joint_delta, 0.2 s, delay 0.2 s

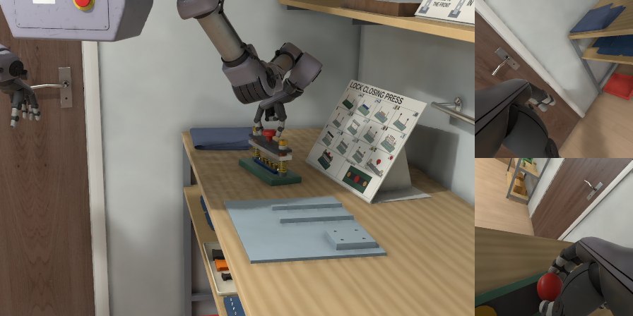R joints 29 21 71 54 -93 -75, 545 -340 131, 0 -1 -100, 30 95 -1, 37, tips 15 24 124, 23 78 125, 5 75 125, -11 40 66, -27 38 59. L joints -34 33 137 11 -63 26, 320 340 175, 0 0 -100, -100 0 0, 96, tips 15 12 123, 26 -105 124, 5 -106 125, -16 -106 122, -40 -102 103. Torso joints 605. Base. Camera -1368 -649 589, 94 20 -27, 21 -98 1

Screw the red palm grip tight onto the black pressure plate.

R348469709285708999482t502516496i499492499m500490498r500500495l500500497 L500501500499501501500t500500500 B500500500
